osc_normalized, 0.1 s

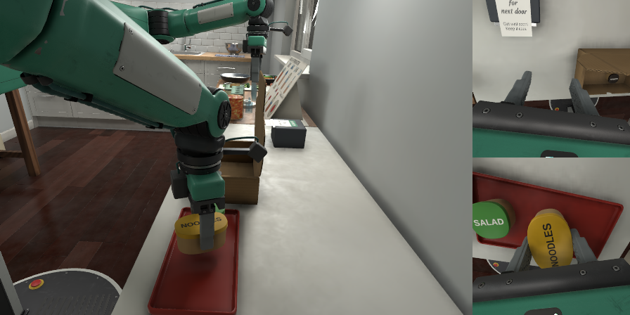R 544 -257 66, 0 0 -100, 23 -97 0, 57. L 722 268 243, 1 -11 -99, -29 -95 10, 60. Base. Camera 546 -657 383, 12 90 -41, 99 -11 4

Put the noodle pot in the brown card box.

[0.019, 0.074, 0.098, 0.000, 0.000, -0.022, 0.01, -0.002, -0.001, 0.002, 0.000, 0.000, 0.000, -0.10, 0.000, 0.000, 0.000]
